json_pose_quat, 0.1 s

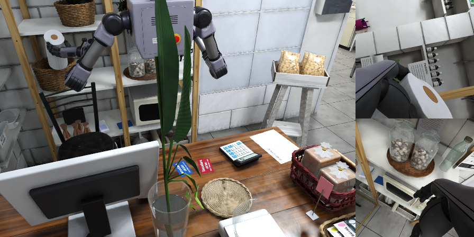R 320 -169 205, -28 19 -94, 96 2 -28, 96, tips 15 -12 123, 26 105 124, 5 106 125, -16 106 122, -40 102 103. L 406 549 386, 67 62 41, 60 -78 20, 82, tips 14 8 124, 24 -89 126, 5 -90 125, -15 -90 122, -36 -85 109. Base. Camera -1296 310 838, 81 -25 -54, -30 -96 -1
{"right": {"position": [0.320, -0.169, 0.205], "rotation": [0.168, -0.698, -0.695, 0.035], "gripper": 0.096, "thumb": [0.015, -0.012, 0.123], "index": [0.026, 0.105, 0.124], "middle": [0.005, 0.106, 0.125], "ring": [-0.016, 0.106, 0.122], "little": [-0.040, 0.102, 0.103]}, "left": {"position": [0.406, 0.549, 0.386], "rotation": [0.218, -0.483, -0.252, -0.810], "gripper": 0.082, "thumb": [0.014, 0.008, 0.124], "index": [0.024, -0.089, 0.126], "middle": [0.005, -0.090, 0.125], "ring": [-0.015, -0.090, 0.122], "little": [-0.036, -0.085, 0.109]}, "base": [0.000, 0.000, 0.000]}

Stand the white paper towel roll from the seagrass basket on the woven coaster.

{"left": {"position": [0.397, 0.536, 0.391], "rotation": [0.267, -0.533, -0.262, -0.759], "gripper": 0.068, "thumb": [0.015, 0.000, 0.126], "index": [0.024, -0.085, 0.125], "middle": [0.005, -0.087, 0.125], "ring": [-0.015, -0.088, 0.122], "little": [-0.036, -0.083, 0.109]}}
